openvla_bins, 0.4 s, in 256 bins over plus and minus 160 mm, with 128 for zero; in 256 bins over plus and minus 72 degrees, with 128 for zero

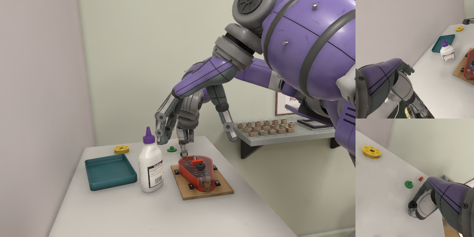R 21 111 1000, 5 97 23, -6 -23 97, 11, tips 15 28 124, 15 64 125, 7 45 63, -10 43 56. L 36 29 519, 5 97 23, 98 0 -21, 96, tips 15 12 123, 21 -106 124, 4 -106 125, -13 -107 122. Base. Camera 1261, -5 -97 -23

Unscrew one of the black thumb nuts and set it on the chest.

128 128 128 128 129 128 41 128 121 129 127 136 129 128 128 128 128 128 128 128 128 128 128 128 128 255 128 128 128 128 128 128 128 128 128 128 128 128 128 128 128
